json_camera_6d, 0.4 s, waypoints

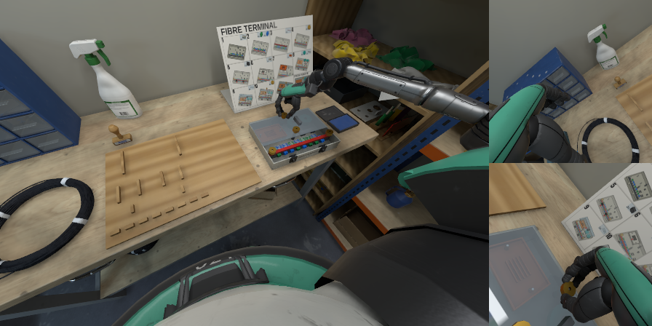R 154 -186 623, -3 58 82, -77 -53 35, 14, tips 13 33 123, 24 62 124, 4 63 124, -10 40 59, -21 40 53. L -463 -78 120, -1 57 82, 45 73 -50, 96, tips 15 12 123, 21 -106 124, 4 -106 125, -13 -107 122, -28 -104 102. Base. Head -18 52. Camera 1363, 2 -57 -82
{"right": {"position": [0.154, -0.186, 0.623], "rotation": [-0.640, 0.618, -0.457, -0.768, -0.535, 0.352], "gripper": 0.014, "thumb": [0.013, 0.033, 0.123], "index": [0.024, 0.062, 0.124], "middle": [0.004, 0.063, 0.124], "ring": [-0.010, 0.040, 0.059], "little": [-0.021, 0.040, 0.053]}, "left": {"position": [-0.463, -0.078, 0.120], "rotation": [0.891, -0.367, 0.268, 0.454, 0.735, -0.504], "gripper": 0.096, "thumb": [0.015, 0.012, 0.123], "index": [0.021, -0.106, 0.124], "middle": [0.004, -0.106, 0.125], "ring": [-0.013, -0.107, 0.122], "little": [-0.028, -0.104, 0.102]}, "base": [0.000, 0.000, 0.000], "head": [-0.307, 0.906]}

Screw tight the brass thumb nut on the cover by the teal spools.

{"right": {"position": [0.153, -0.187, 0.623], "rotation": [-0.792, 0.486, -0.370, -0.610, -0.658, 0.442], "gripper": 0.000, "thumb": [0.020, 0.067, 0.107], "index": [0.021, 0.045, 0.118], "middle": [0.005, 0.047, 0.116], "ring": [-0.011, 0.042, 0.057], "little": [-0.021, 0.042, 0.051]}, "left": {"position": [-0.464, -0.078, 0.120], "rotation": [0.891, -0.367, 0.267, 0.454, 0.734, -0.504], "gripper": 0.096, "thumb": [0.015, 0.012, 0.123], "index": [0.021, -0.106, 0.124], "middle": [0.004, -0.106, 0.125], "ring": [-0.013, -0.107, 0.122], "little": [-0.028, -0.104, 0.102]}, "base": [0.000, 0.000, 0.000], "head": [-0.307, 0.906]}
